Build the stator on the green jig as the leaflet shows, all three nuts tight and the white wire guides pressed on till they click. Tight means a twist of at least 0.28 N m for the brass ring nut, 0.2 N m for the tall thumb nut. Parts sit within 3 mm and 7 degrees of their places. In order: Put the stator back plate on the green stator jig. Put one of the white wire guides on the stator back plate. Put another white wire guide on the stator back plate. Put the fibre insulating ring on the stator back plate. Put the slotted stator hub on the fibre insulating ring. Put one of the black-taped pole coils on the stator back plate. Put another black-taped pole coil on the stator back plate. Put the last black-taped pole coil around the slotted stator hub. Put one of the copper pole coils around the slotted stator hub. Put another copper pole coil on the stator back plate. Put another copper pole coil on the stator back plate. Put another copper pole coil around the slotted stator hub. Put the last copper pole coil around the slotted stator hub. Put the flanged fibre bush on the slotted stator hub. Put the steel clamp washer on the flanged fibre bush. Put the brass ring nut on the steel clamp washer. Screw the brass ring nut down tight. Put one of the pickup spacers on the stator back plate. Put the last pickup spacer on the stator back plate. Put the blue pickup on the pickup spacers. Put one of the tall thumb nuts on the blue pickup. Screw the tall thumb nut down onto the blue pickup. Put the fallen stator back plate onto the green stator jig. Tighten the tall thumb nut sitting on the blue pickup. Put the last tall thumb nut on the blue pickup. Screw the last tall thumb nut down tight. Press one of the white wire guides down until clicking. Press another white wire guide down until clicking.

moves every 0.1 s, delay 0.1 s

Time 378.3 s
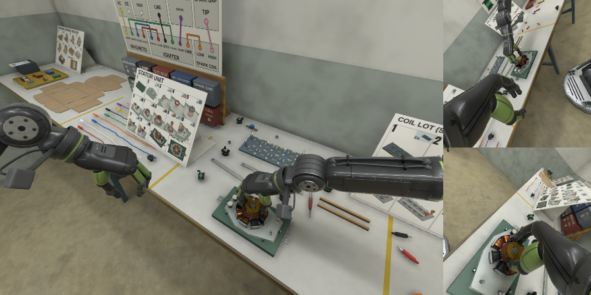C541 R524627330500600500414499552036t515517624i524568626m506568625r490540564l479539558e609552287 L448592320500600500404500474033t515477624i524430625m506429625r490460566l478461559e372554264 E506541

Rr500500497l501500498
R501499499500501500500t502525495i498484496r500500497l500500498
R502499499499507499500t502529493i498483495m499487495r500500497l500500498
R502499499499513500500t502531492m499486495l500500498
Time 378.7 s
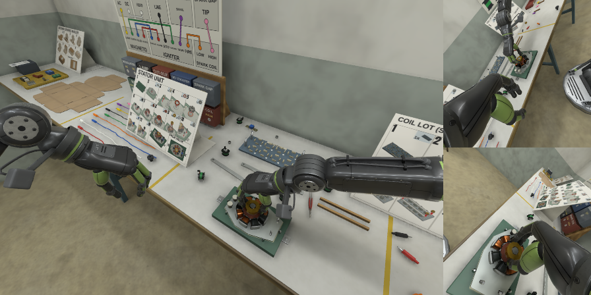C541 R524627330500600500415499552036t515517624i524567626m506568625r490540560l479540555e609552287 L448592320500600500404500474033t515477624i524430625m506429625r490460566l478461559e372554264 E506541

R501499499500510500500t503533491i497482494m499485494r500501498l500501498
Rt506534491m500484494l500501498
Ri497482494m500484493r499501498
R502499500500501500500t508534490r499501499l500501499
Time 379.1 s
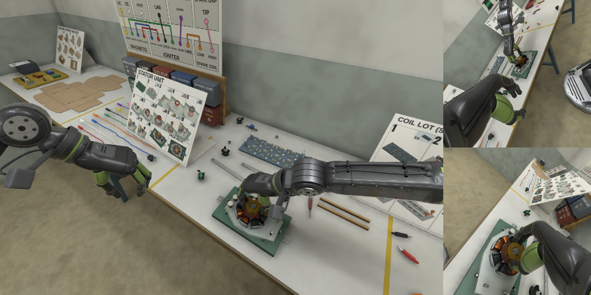C541 R524627330500600500422500562035t511517624i524566626m506568625r490541558l479540553e609553287 L448592320500600500404500474033t515477624i524430625m506429625r490460566l478461559e372554264 E506541

Rt508534490r500501499l500501499
hold
R501499499500502500500t508534490r500502499
R501499499500508500500
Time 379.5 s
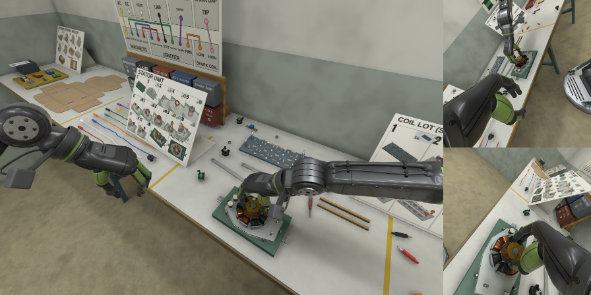C541 R524627330500600500422500563035t512517624i525566626m507569625r490542556l478541551e610553287 L448592320500600500404500474033t515477624i524430625m506429625r490460566l478461559e372554264 E506541

R502499499500513500500e500504500
R502499499500510500500t510534490m498483493
hold
R502499500500502500500
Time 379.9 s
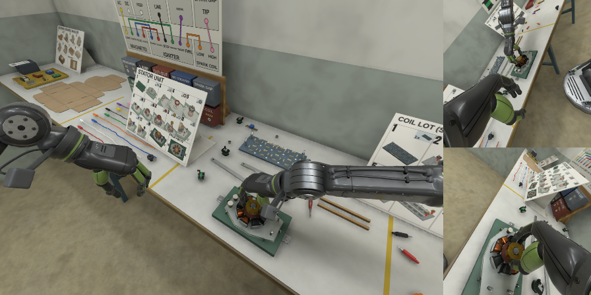C541 R524627330500600500431500572034t511518624i526565626m507570625r490543556l478542551e610554287 L448592320500600500404500474033t515477624i524430625m506429625r490460566l478461559e372554264 E506541

Rt512533490
hold
R501499499500502500500t512533490i495481493
R501499499500509500500
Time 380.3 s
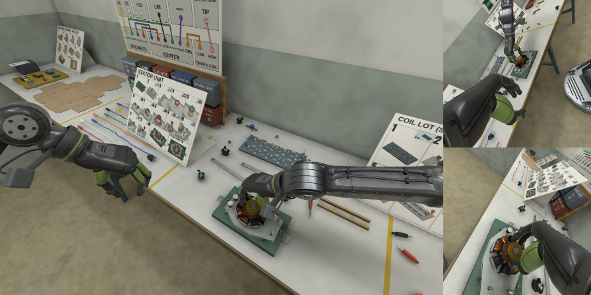C541 R524627330500600500431500573034t512518624i526566626m505569625r490543556l478542551e610554287 L448592320500600500404500474033t515477624i524430625m506429625r490460566l478461559e372554264 E506541

R501499499500514500500
R502499500500511500500
Rt513533490
hold
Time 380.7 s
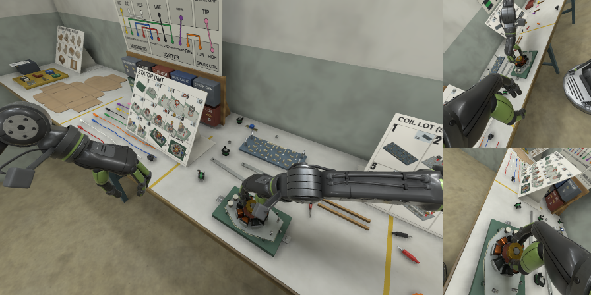C541 R524627330500600499441500581034t511518624i525565625m505569625r490543556l478542551e609557287 L448592320500600500404500474033t515477624i524430625m506429625r490460566l478461559e372554264 E506541

hold
R503499500500509500500t515534490
R503499500500516500500
R502500500500513500500
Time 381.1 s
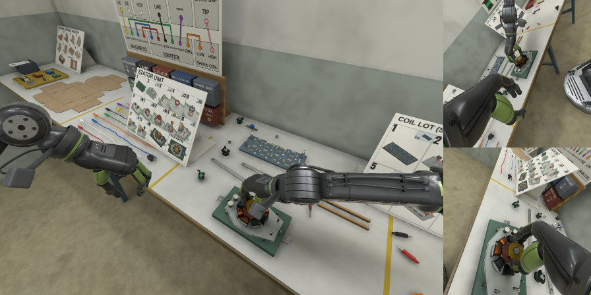C541 R524627330500600500448500585034t512518624i525565625m505570625r490543556l478542551e609558287 L448592320500600500404500474033t515477624i524430625m506429625r490460566l478461559e372554264 E506541

R504500501501506499500
Rt497523493m500481493
R506499500t491520494
Rt488510496i498489496m501487495
